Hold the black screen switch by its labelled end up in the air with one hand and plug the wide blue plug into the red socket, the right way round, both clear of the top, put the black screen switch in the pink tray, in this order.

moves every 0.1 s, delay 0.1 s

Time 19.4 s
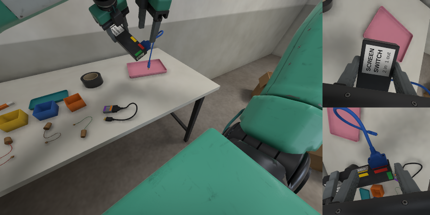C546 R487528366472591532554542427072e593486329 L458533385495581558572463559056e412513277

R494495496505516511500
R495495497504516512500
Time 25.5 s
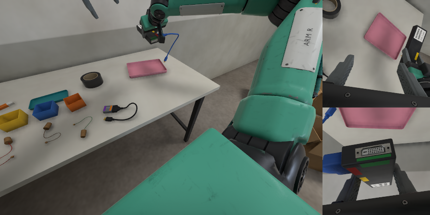C546 R484541422469563572412511453056e588501345 L454511376496581558572462559079e411503271

R518500550492509502500
R514502544493508502500
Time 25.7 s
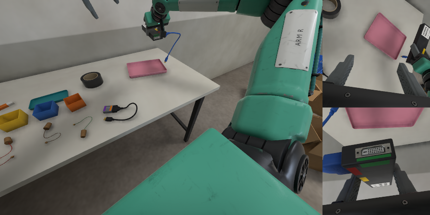C546 R488542433473567569409506458056e585502348 L454511376495581558572462559079e411502271

R508506535494507501500
R498515521496505501500
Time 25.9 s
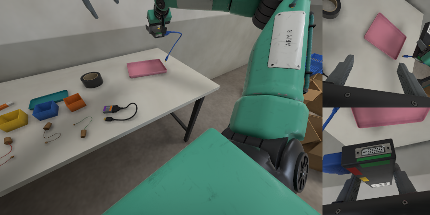C546 R491543443476571566407503463056e580504350 L454511376495581558572462559079e411502270

R484526507499503500500
R476535496500502500500
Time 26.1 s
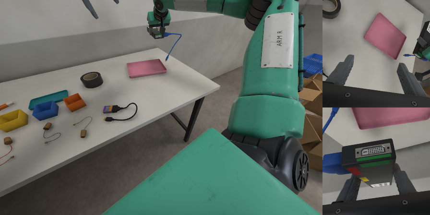C546 R489547447478573565406501466056e576505353 L454511376495581558572462559079e411502270

R471539491
R473540490
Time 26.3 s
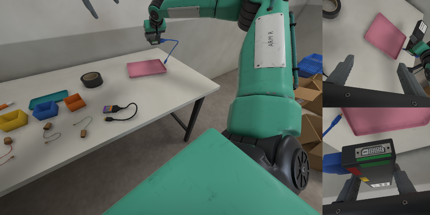C546 R484556446479573565405502468056e572506354 L454511376495581558572462559079e411502270

R476541490
R477542490
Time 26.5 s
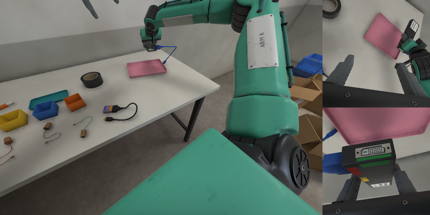C546 R478565444479573565405502468056e567507356 L454511376496581558572462559079e411502270

R476544491
R477544491
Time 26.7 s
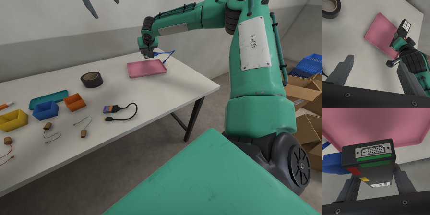C546 R473575442479573565405501468056e563509358 L454511376495581558572462559079e411502270

R479540491
R484530493501499500500e482516509
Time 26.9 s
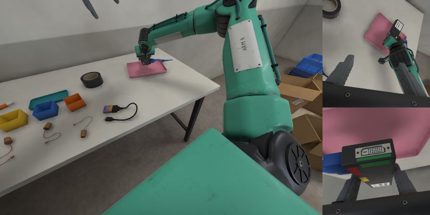C546 R469585441479573565405501468056e558511360 L454511376496581558572462559079e411502270

R490519495
R495509496
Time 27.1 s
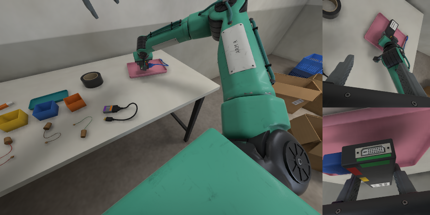C546 R466591440479573565406502467056e554514361 L454511376496581558572462559079e411502270

R497502497
R499499498
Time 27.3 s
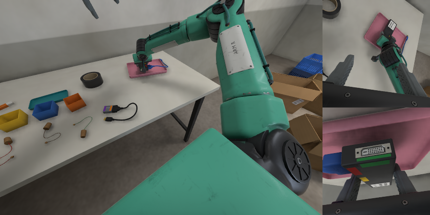C546 R465593439478573565406502467056e553515362 L454511376495581558572462559079e411502270

R500498499
hold
hold
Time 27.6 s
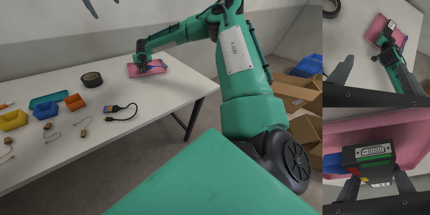C546 R465593439478573565406502467056e552515362 L454511376495581558572462559079e411502270

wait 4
R500497498
hold
hold
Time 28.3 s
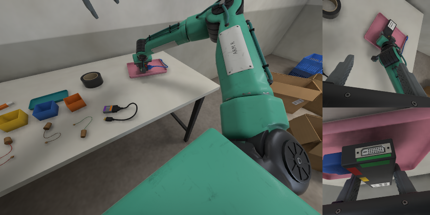C546 R465593439478573565406502467056e552515362 L454511376496581558572462559079e411502270

R500498499
R500499499
R500503499
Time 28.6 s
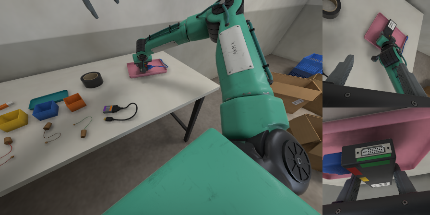C546 R465593439478573565406502467056e552515362 L454511376496581558572462559079e411502270

R499508499500501500500
R499512500
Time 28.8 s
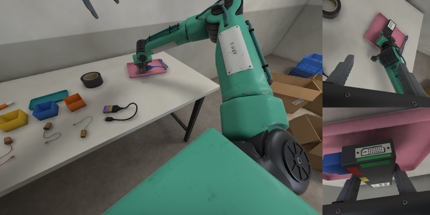C546 R465594439478573565406501467056e552516362 L454511376496581558572462559079e411502271

R499513500
R500511499
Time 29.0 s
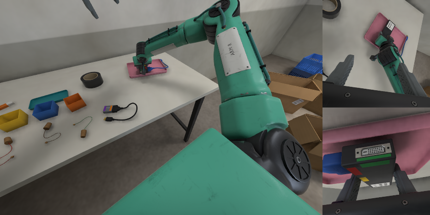C546 R464597440479573565405501468056e551517363 L454511376496581558572462559079e411502271

R500507498
R500504498
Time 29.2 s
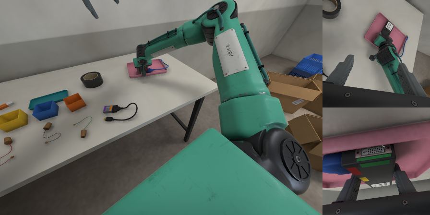C546 R464600440479573565405501468056e550518363 L454511376496581558572462559079e411502270

R500503498
hold
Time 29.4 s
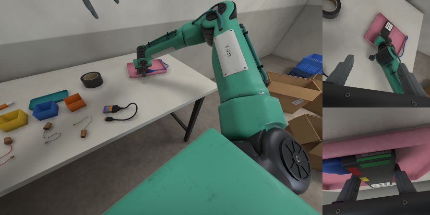C546 R464601440479573565405501468056e550519364 L454511376496581558572462559079e411502270

hold
hold
R500499499
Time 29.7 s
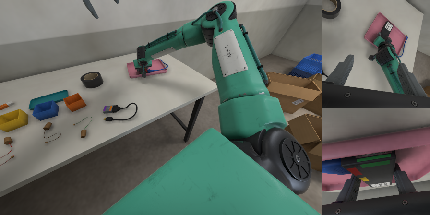C546 R464601440479573565405501468056e550519364 L454511376495581558572462559079e411502271

R500498499500500500522
R500497499
L500499498
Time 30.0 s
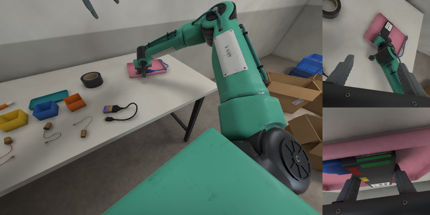C546 R464601440479573565405501468060e550519364 L454511376496581558572462559079e411502271

hold
hold
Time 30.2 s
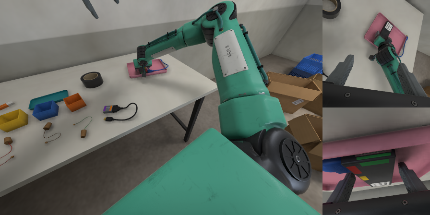C546 R464601440479573565405501468078e550519364 L454511376496581558572462559079e411502271

R500497499
R500496498
R501493496
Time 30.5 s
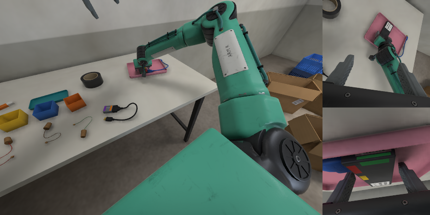C546 R464601440479573565405501468078e550519364 L454511376496581558572462559079e411502271

R501489494
R502481491
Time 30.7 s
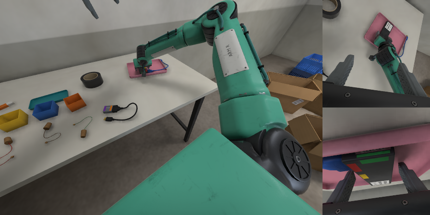C546 R465600439479573565405501468078e551518363 L454511376496581558572462559079e411502270

R503474488
R503468489
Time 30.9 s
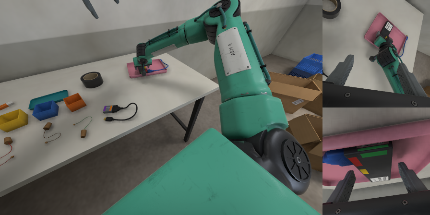C546 R465596438479573565405501468078e552516362 L454511376496581558572462559079e411502270

R502464492
R501461495
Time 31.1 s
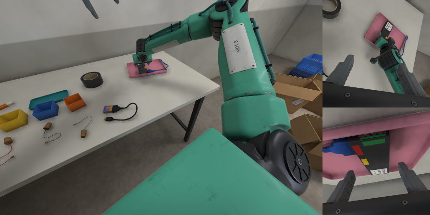C546 R466590436479573565405501468078e554513361 L454511376496581558572462559079e411502271

R500462498
R500471499
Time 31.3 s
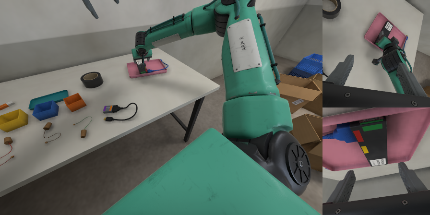C546 R466582435479573565405501468078e556510359 L454511376496581558572462559079e411502271

R500481499
R500491499
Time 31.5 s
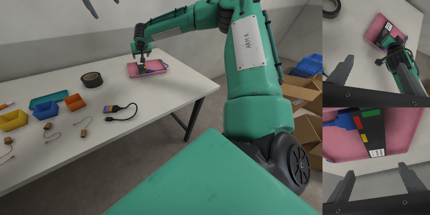C546 R466576435479573565405501468078e557507358 L454511376496581558572462559079e411502271

hold
hold
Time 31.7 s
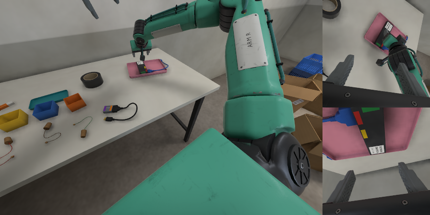C546 R466573435479573565405501468078e557507358 L454511376496581558572462559079e411502271

hold
hold
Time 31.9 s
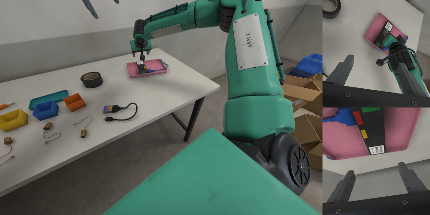C546 R466574435479573565405501468078e557507358 L454511376496581558572462559079e411502271

hold
hold
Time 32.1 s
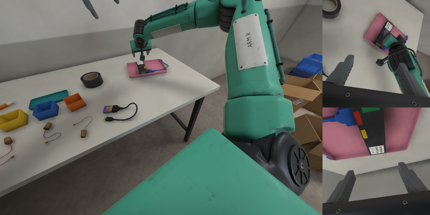C546 R466574435479573565405501468078e557507358 L454511376496581558572462559079e411502271

hold
hold
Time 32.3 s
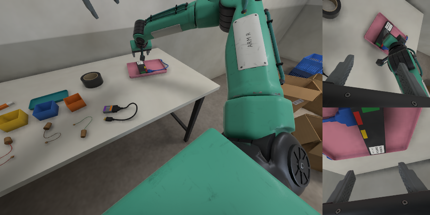C546 R466574435479573565405501468078e557507358 L454511376496581558572462559079e411502271

hold
hold
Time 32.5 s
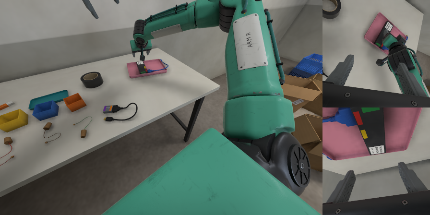C546 R466574435479573565405501468078e557507358 L454511376496581558572462559079e411502271

done
